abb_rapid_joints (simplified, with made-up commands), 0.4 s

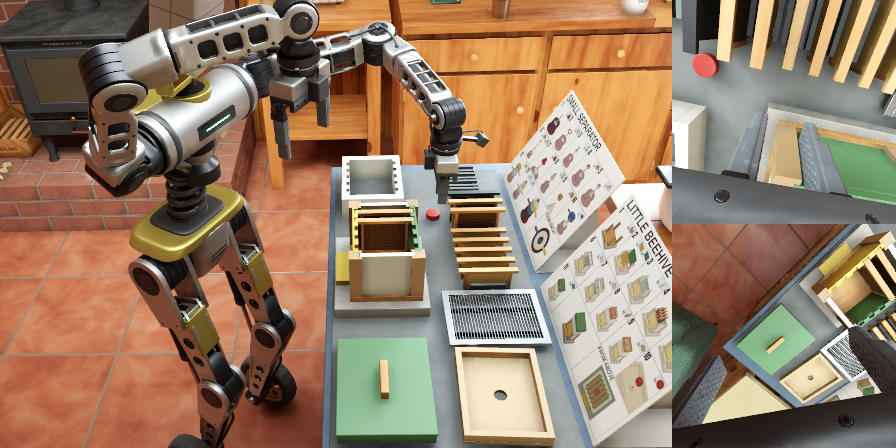R joints 150 18 -120 80 -35 98 -130, 393 -90 1307, 0 0 -100, 0 100 0, 110. L joints 102 47 -112 84 -80 78 65, 505 281 989, -1 0 -100, 50 -87 0, 30. Torso joints 462. Base. Camera 963 -895 1877, -42 67 -61, 86 51 -4
T_ROB_R: MoveAbsJ [150.1,18.2,-119.6,79.8,-34.9,97.8,-130.1], v10, fine, tool0;
T_ROB_R: g_MoveTo 110.0;
T_ROB_L: MoveAbsJ [102.4,46.9,-112.3,84.4,-79.8,78.2,64.9], v10, fine, tool0;
T_ROB_L: g_MoveTo 30.1;
Set_torso [461.7];
Set_base [0.0,0.0,0.0];

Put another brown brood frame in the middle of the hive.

T_ROB_L: MoveAbsJ [95.9,45.6,-111.3,64.4,-78.7,76.7,46.8], v300, fine, tool0;
Set_base [-0.2,0.0,0.0];
